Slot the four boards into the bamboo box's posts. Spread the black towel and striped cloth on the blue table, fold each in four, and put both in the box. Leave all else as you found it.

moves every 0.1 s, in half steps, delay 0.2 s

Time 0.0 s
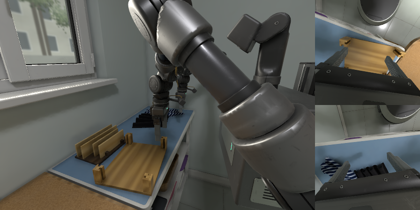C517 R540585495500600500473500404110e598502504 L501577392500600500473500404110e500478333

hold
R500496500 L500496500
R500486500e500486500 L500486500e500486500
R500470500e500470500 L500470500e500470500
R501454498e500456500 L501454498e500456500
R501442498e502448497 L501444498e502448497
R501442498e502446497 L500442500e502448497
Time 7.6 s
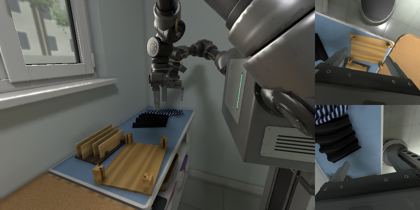C517 R522565485500600500596500473110e576483509 L501544392500600500473500404110e500445333

B500500492
B500500480
R502500501 B500500464
L503500502 B500500450
R505500503 L505500503 B500500438
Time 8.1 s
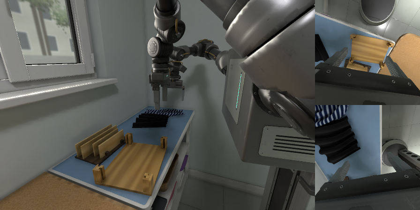C517 R527565487500600500595500470110e584483510 L502544395500600500470500405110e499445338

B500500430
R503500499 B500500425
L500498500 B500500423
R501500498 B500500425
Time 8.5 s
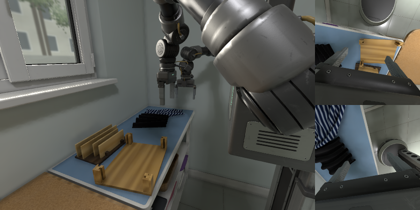C517 R557565497500600500587500451110e615483508 L513544413500600500451500413110e498445356

B500500431
B500500439
R498498499 L499500497 B500500450
B500500463
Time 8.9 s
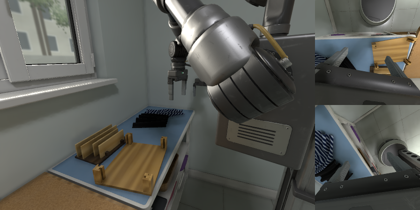C517 R584565501500600500577500436110e646483500 L525544426500600500436500423110e501445374

R496498499 B500500478
L497500498
R494500498
hold
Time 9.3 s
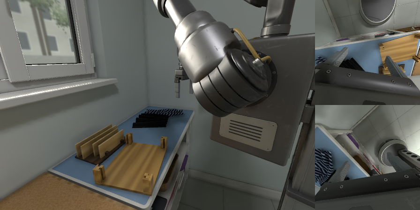C517 R598565501500600500570500429110e656483495 L533544431500600500429500430110e502445381

L498500499
hold
hold
L481508496500488500460
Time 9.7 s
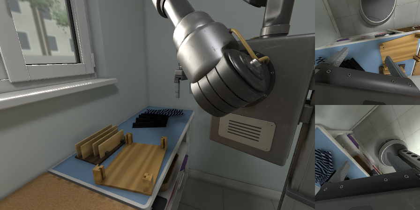C517 R597565501500600500570500429110e656483495 L532544431500600500429500430110e502445380

L457518495500476500460
L426530491500458500460
L406538489500448500460
L395542486500440500460
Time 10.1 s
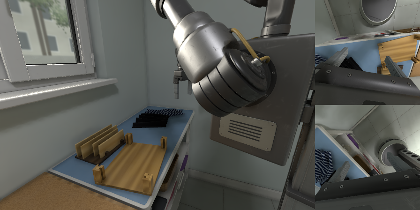C517 R597565501500600500570500429110e656483495 L527546430500600500436500423095e497447380

L394544485500438500460
L394544485500438500467
L392544484500438500500
L393544487500438500500
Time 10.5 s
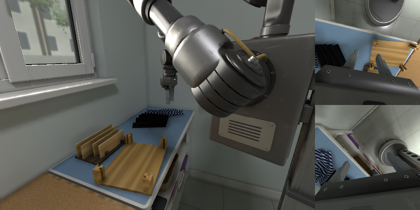C517 R597565501500600500570500429110e656483495 L508554428500600500471500404037e482454377

L393544487499438502500
L393544487501438503500
L394542485502438501500e436552473
L394542485502438501500e436558470
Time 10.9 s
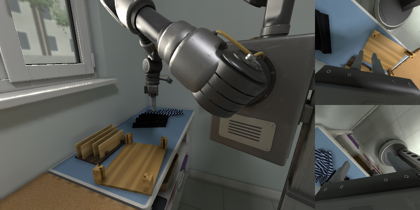C517 R597565501500600500570500429110e656483495 L487563425501600500512499401026e470462372

L393544487500438500500e434570472
L394544488500438500500e445568474
L394544488500438500500
L393544487499438502500e462560481
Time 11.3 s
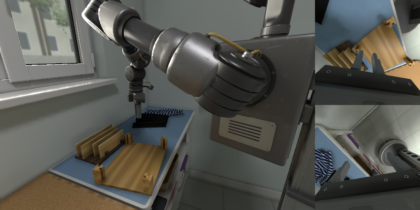C517 R597565501500600500570500429110e656483495 L467571422501600500551500414026e457474367

L395544486501438503500e464564482
L398546486501440503500e469564486
L407550487500446500500e478556492
L440552492500466500500
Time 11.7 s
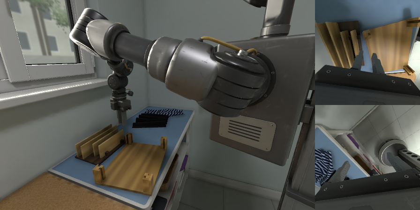C517 R597565501500600500570500429110e656483495 L446580420500600500582500442026e450486363

L473550496
L496532502501498503500
L502512501
hold
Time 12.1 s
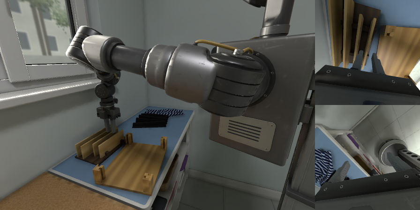C517 R597565501500600500570500429110e656483495 L436590418501600500592499460026e449494364

hold
hold
L500516500
L502532501
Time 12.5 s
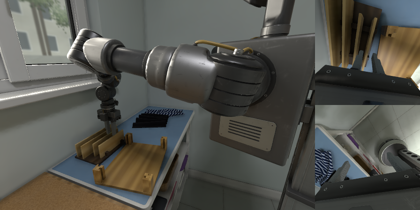C517 R597565501500600500570500429110e656483495 L436590418500600500592500460026e449494364

L502550501
L499554502e495544504
L500552500e493550500
L500544500
